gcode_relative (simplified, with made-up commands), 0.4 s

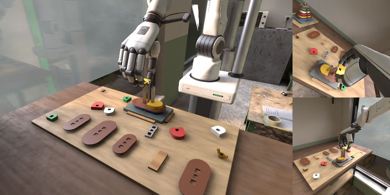R 548 -114 142, 0 0 -100, 100 -2 0, 45, tips 21 35 176, 30 101 178, 6 101 178, -18 96 173, -39 99 155. Base. Camera 1054 184 380, -77 -44 -47, -51 86 1

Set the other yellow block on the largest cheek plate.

G91 G1 X-0.2 Y0.1 Z-29.6 A0.0 B0.0 C0.0 S30.2
